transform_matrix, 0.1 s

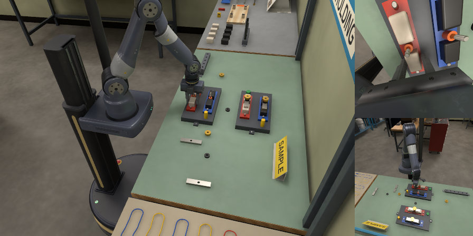R 370 183 895, 0 0 -100, 100 1 0, 40. Base. Camera 657 -912 1816, -24 70 -67, 96 27 -6
matrix: -0.006 1.000 -0.002 0.370 1.000 0.006 0.000 0.183 0.000 -0.002 -1.000 0.895; gripper: 0.040
base: 0.000 0.000 0.000

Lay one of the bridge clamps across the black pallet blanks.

matrix: -0.006 1.000 -0.001 0.370 1.000 0.006 0.000 0.182 0.000 -0.001 -1.000 0.910
